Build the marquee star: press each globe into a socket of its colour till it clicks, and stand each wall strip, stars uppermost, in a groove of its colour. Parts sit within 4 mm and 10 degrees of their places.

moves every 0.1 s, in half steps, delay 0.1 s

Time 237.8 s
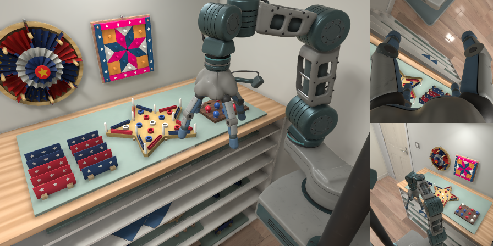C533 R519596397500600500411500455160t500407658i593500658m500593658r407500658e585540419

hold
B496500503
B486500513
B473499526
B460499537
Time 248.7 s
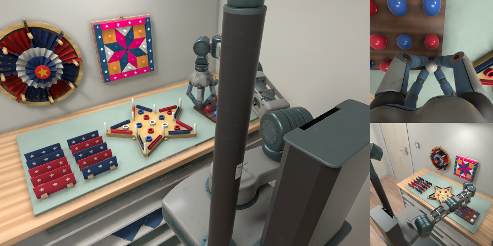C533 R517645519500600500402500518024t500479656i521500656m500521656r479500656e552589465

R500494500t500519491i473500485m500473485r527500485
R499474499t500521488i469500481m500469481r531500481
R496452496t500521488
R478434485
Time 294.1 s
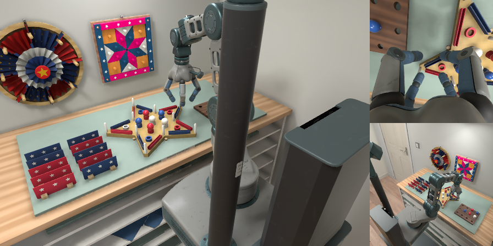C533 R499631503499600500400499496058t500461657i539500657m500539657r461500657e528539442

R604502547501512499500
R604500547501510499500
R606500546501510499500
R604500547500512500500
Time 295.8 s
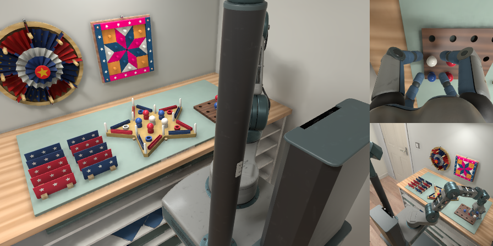C533 R558639530500600500402500518059t500461657i539500657m500539657r461500657e551549462

R497536500t500511500i488500500m500488500r511500500
R500534500t500511500i488500500m500488500r511500500
R500518500t500511500i488500500m500488500r512500500
Rt500510500i490500500m500489500r512500500
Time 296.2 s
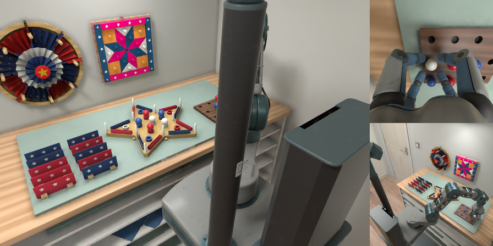C533 R557645530500600500402500518040t500471657i530500657m500530658r469500657e551550464

Rt500504498i492500497m500492497r507500497
R500498500t500503500i496500500m500496500r503500500
R500492500t500505498i492500496m500491496r508500496
R500470500t500513494i480500490m500480490r520500490
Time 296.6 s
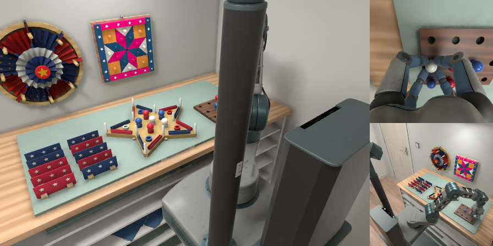C533 R557645529500600500402500518025t500477657i522500657m500522657r478500657e551550464

R494448497500502500500t500520489i470500481m500469481r530500482e502490480
R471430486500504500500t500520489i470500481m500469481r530500482
R444426474499504501500t500519490
R417446462499506501500i471500482
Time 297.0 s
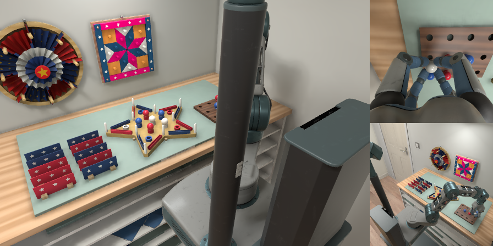C533 R555636528500600500402500519021t500480656i520500656m500520657r480500656e551547460

R403474454500508500500
R399492450500508500500
R396498450497506500500
R397500451497506500500
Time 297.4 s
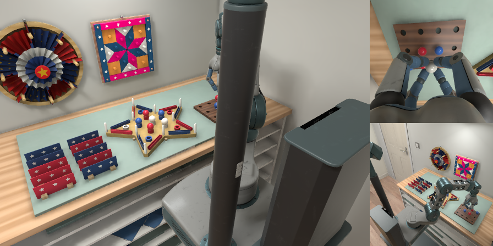C533 R536628519500600501403500524021t500480656i520500656m500520657r480500656e542542450

R397500451499508501500
R397500451500508500500
R397500451500508500500
R396500453499506501500
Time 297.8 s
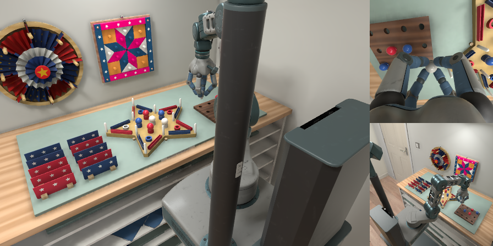C533 R514628509500600500404500530021t500480656i520500656m500520657r480500656e534540443

R397500451499506501500
R397500451499508501500
R397500451500508500500
R397500451500506500500
